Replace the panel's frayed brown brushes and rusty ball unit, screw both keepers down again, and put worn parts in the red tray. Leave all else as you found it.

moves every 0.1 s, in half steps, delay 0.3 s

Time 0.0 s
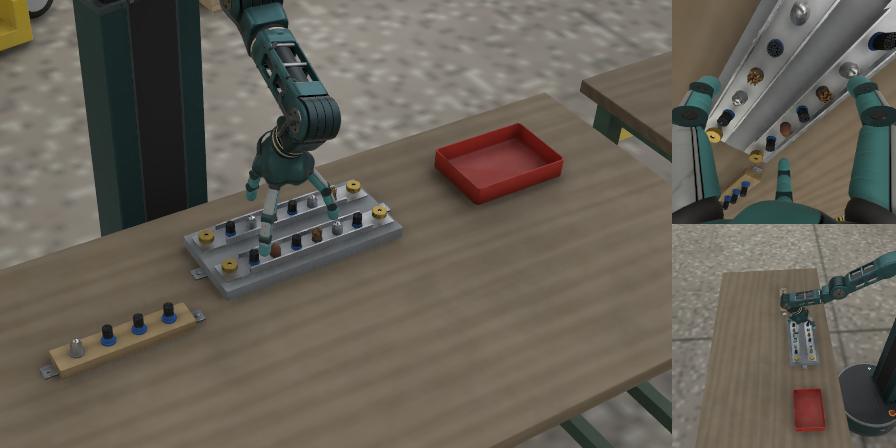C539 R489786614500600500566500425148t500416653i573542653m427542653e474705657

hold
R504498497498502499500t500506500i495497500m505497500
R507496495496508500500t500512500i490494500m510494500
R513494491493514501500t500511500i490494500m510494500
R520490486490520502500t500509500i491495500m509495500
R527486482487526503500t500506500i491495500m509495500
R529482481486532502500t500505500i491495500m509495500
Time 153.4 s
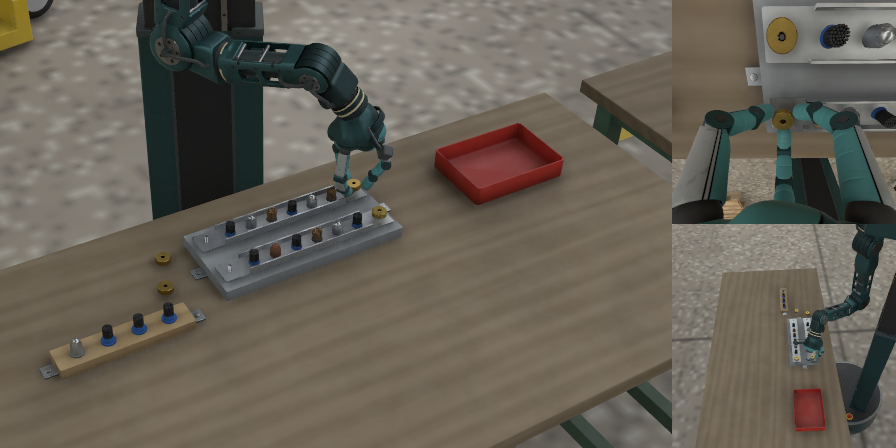C539 R519792648500600500400500505026t500478652i518510652m482511652e442740678

R500500500500450500500t500509497i489494494m511493494
R500500500500414500500t500512495i485491491m516491491
R503500500500394500500
R503498500500386500500
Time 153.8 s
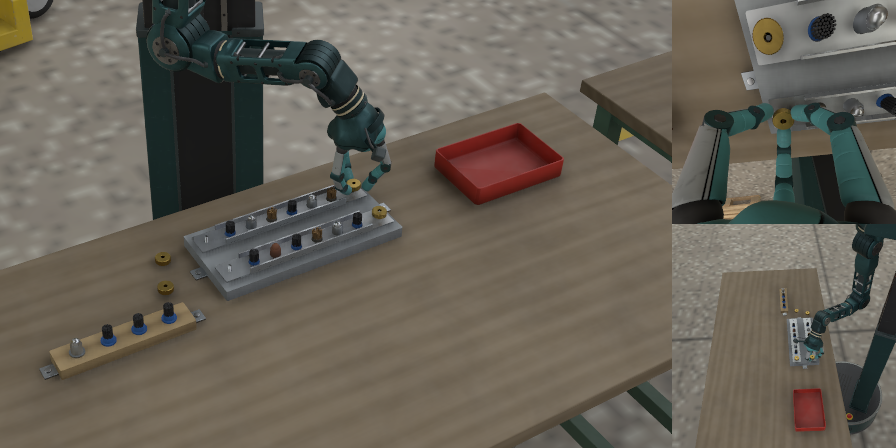C539 R519792649500600500401500510023t500478652i516509652m483510652e441740678

R503498500501384498500
R503498500503392500500t500507497i489494494m510494495
R502498501502432501500t500502499i496498498m504498498
R502498501500482500500t500499500i501500500m499500500
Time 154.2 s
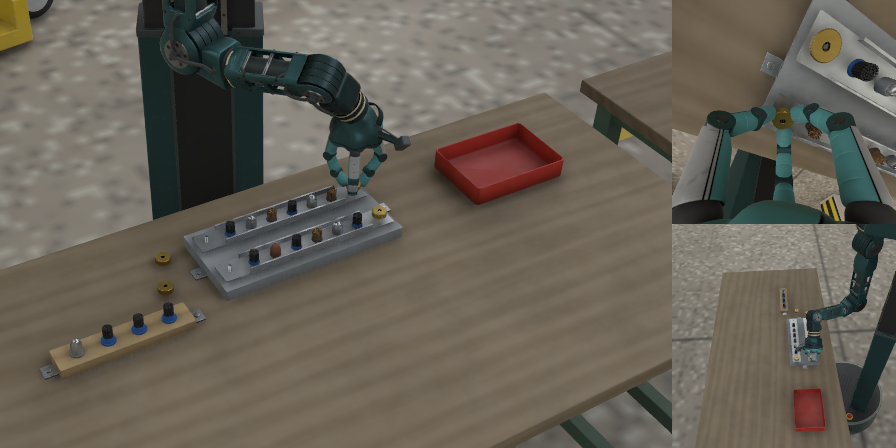C539 R519793649500600499417499444018t500481651i514508651m486508651e449741675

R500498503500542500500t500499500i501501500
R500498503499588502500t500498500i502501500m499501500
R499500502500612503500m500500499
R499500502500616500500
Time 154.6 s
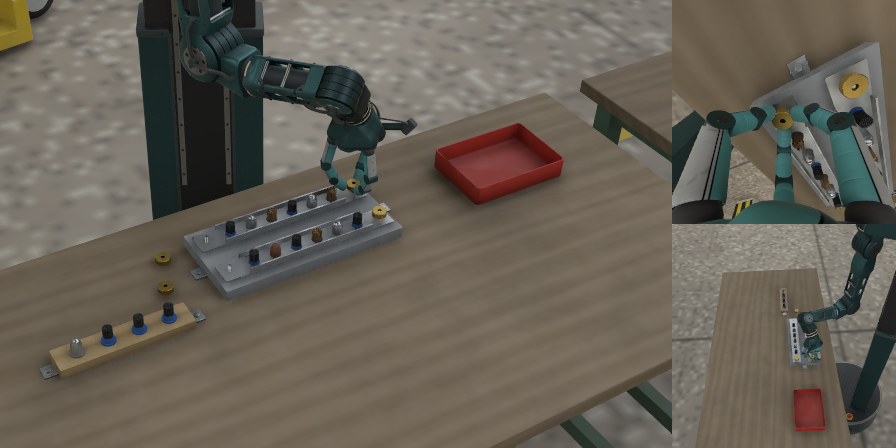C539 R519793648500600500454500411021t500480651i515509651m484509652e456740670

R500500500498612499500t500501500
R500500500498606499500t500499501i500500501m499501501
R502500501500572497500t500502501i498499501m498501501
R502500501500532497500t500503501i497498501m498501501
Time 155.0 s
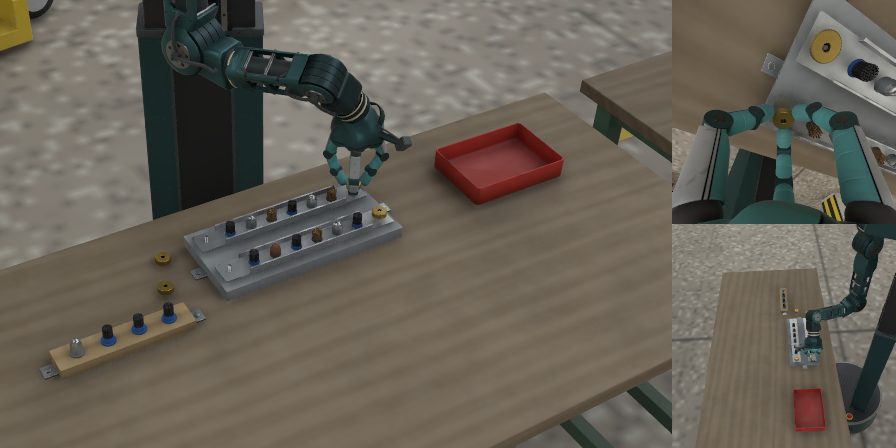C539 R519792649499600501407499463024t500478651i517510652m483510651e447741676

Ri496498500
R500500500499496502500t500504500i500500499
R499502502499464502500t500501500i497498499m501499500
R499502502500426500500t500504498i493496497m506497498
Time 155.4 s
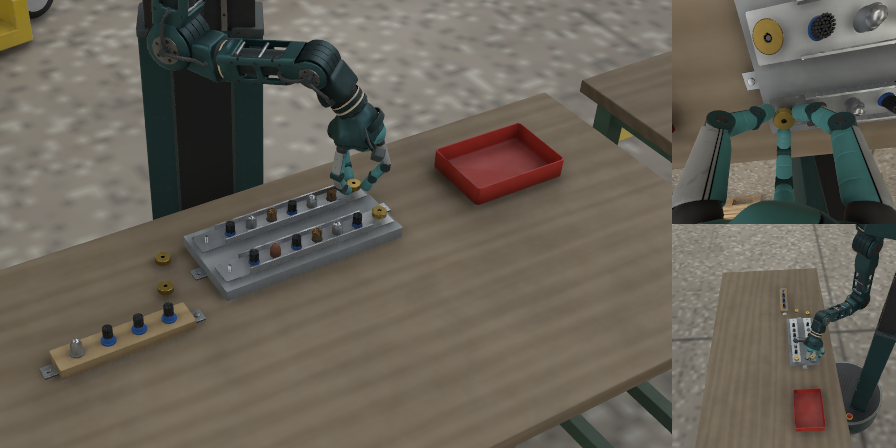C539 R519792649501600501401501515024t500479652i517510653m482511652e441740678

R499500502502400501500t500506497i491495496m508496497
R500500500500388500500t500508496i490495495m508495496
R501500498500384500500t500509496i489494494
R500498500501384498500t500509496i488493494m508495496
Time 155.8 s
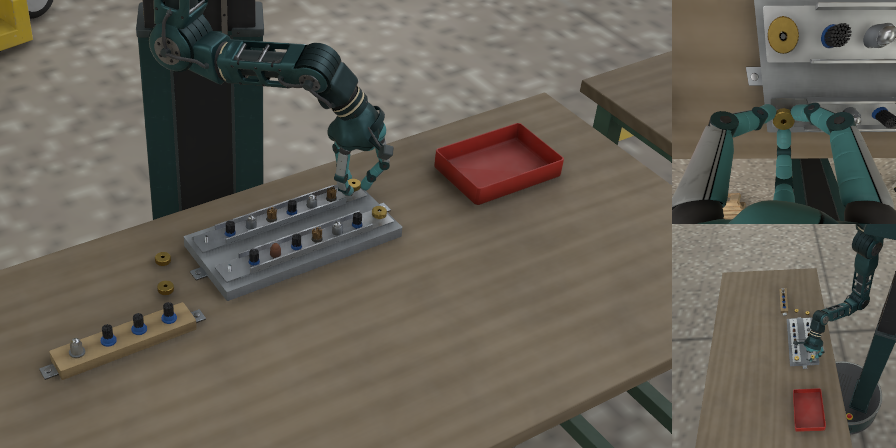C539 R519793649500600500401500489022t500480653i516509653m482510652e443740678

R500498500503412500500t500504498i494497497m504498498
R500498500502458501500t500499500i501500500m500500501
R500500500499518502500i501501500m499501500
R500500500499572502500t500498500i502501500m498501500
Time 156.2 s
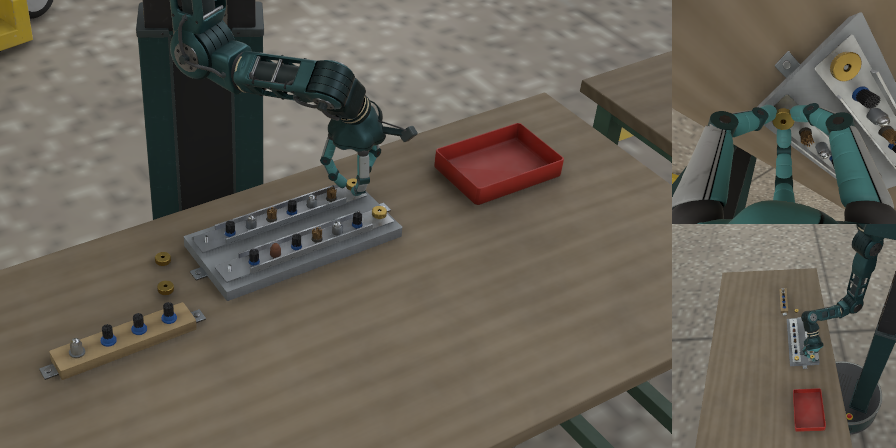C539 R519792649500600500440500420019t500481652i515509652m484509651e453741672

R499500502500604500500t500498500i502501500m498501499
R499498502500616500500t500497500i502501500m498501500
R500500500498614499500t500498500i502501500
R501500498498608499500i502501500
